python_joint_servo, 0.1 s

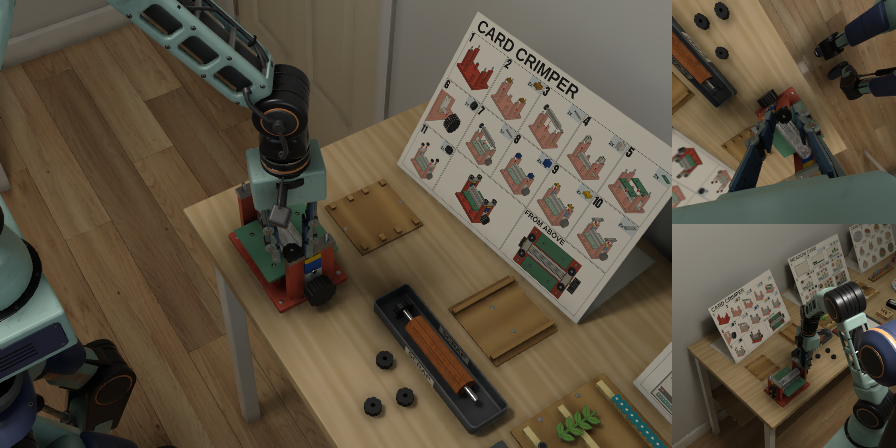R joints -6 24 -29 120 18 40 76, 416 -132 143, 1 0 -100, -93 37 -1, 33. Torso joints 376. Base. Camera 63 -766 1104, 35 51 -78, 83 -56 1
arm.servo_j([-0.110, 0.412, -0.513, 2.100, 0.317, 0.696, 1.334])
arm.gripper.move(0.033)
torso.move(0.376)
base.move(0.000, 0.000, 0.000)

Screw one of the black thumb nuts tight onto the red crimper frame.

arm.servo_j([-0.015, 0.389, -0.402, 2.106, 0.248, 0.676, 0.930])
